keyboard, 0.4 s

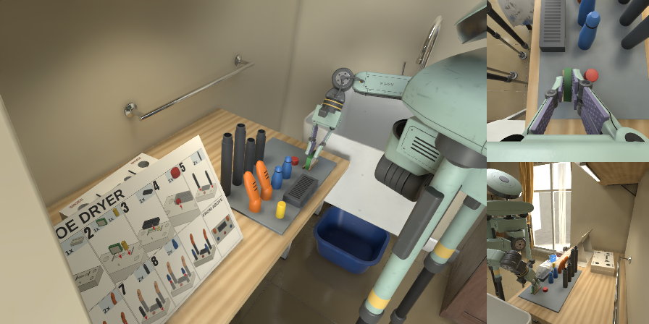R 275 646 922, -29 85 -44, -83 0 56, 13. Base. Camera 1514, 4 61 79, 100 -6 0

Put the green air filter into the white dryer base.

> r3 x13
